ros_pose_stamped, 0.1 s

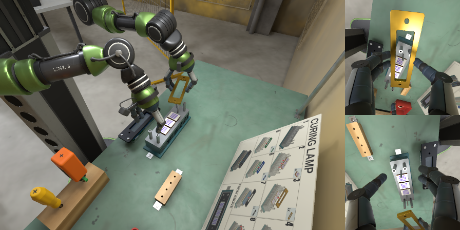R 391 -117 165, -1 1 -100, -90 44 1, 67, tips 0 -43 145, 12 42 147, -12 42 147. L 462 78 173, -2 0 -100, 100 -7 -2, 44, tips 0 31 145, 12 -31 146, -12 -31 146. Base. Camera 543 -471 622, -13 66 -74, 98 20 1
right_pose: {position: {x: 0.3908, y: -0.1170, z: 0.1647}, orientation: {x: 0.528, y: -0.849, z: -0.008, w: 0.002}}
right_gripper: {position: 0.0674}
right_thumb: {thumb_x: 0.0000, thumb_y: -0.0428, thumb_z: 0.1453}
right_index: {index_x: 0.0115, index_y: 0.0416, index_z: 0.1468}
right_middle: {middle_x: -0.0115, middle_y: 0.0416, middle_z: 0.1465}
left_pose: {position: {x: 0.4621, y: 0.0776, z: 0.1728}, orientation: {x: -0.733, y: -0.680, z: 0.004, w: 0.007}}
left_gripper: {position: 0.0444}
left_thumb: {thumb_x: 0.0000, thumb_y: 0.0309, thumb_z: 0.1449}
left_index: {index_x: 0.0115, index_y: -0.0306, index_z: 0.1465}
left_middle: {middle_x: -0.0115, middle_y: -0.0306, middle_z: 0.1464}
base: {forward: 0.0000, left: 0.0000, turn_left: 0.000}

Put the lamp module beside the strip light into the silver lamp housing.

right_pose: {position: {x: 0.3544, y: -0.1766, z: 0.1665}, orientation: {x: 0.478, y: -0.879, z: -0.008, w: 0.004}}
right_gripper: {position: 0.0679}
right_thumb: {thumb_x: 0.0000, thumb_y: -0.0431, thumb_z: 0.1453}
right_index: {index_x: 0.0115, index_y: 0.0420, index_z: 0.1468}
right_middle: {middle_x: -0.0115, middle_y: 0.0420, middle_z: 0.1465}
left_pose: {position: {x: 0.4457, y: 0.0148, z: 0.1611}, orientation: {x: -0.797, y: -0.603, z: 0.004, w: 0.008}}
left_gripper: {position: 0.0296}
left_thumb: {thumb_x: 0.0000, thumb_y: 0.0142, thumb_z: 0.1402}
left_index: {index_x: 0.0115, index_y: -0.0159, index_z: 0.1427}
left_middle: {middle_x: -0.0115, middle_y: -0.0159, middle_z: 0.1426}
base: {forward: -0.0001, left: 0.0000, turn_left: 0.000}
